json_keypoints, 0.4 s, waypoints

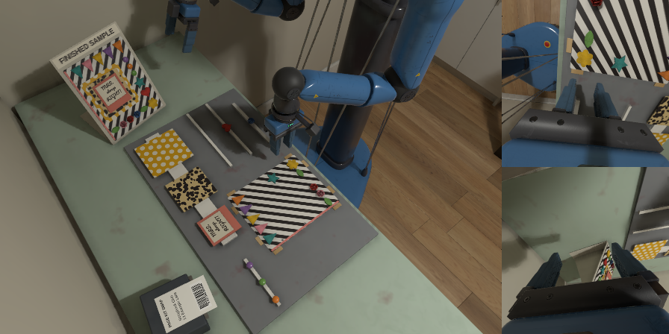R 397 -326 953, 37 0 -93, 0 100 0, 94. L 348 126 861, 5 5 -100, 100 1 5, 35. Base. Camera 768 560 1692, -32 -43 -84, -81 59 0
{"right": {"points": [351.9, -325.9, 1064.8, 396.7, -383.0, 953.6, 396.6, -269.0, 953.4]}, "left": {"points": [342.6, 119.6, 980.4, 375.7, 125.8, 862.0, 320.6, 125.4, 859.4]}, "base": [0.0, 0.0, 0.000]}

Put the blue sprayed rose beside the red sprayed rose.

{"right": {"points": [352.0, -326.1, 1064.6, 396.9, -383.1, 953.3, 396.7, -269.1, 953.2]}, "left": {"points": [344.0, 24.3, 980.3, 373.5, 26.1, 860.7, 318.3, 25.6, 859.9]}, "base": [0.5, 0.2, 0.000]}
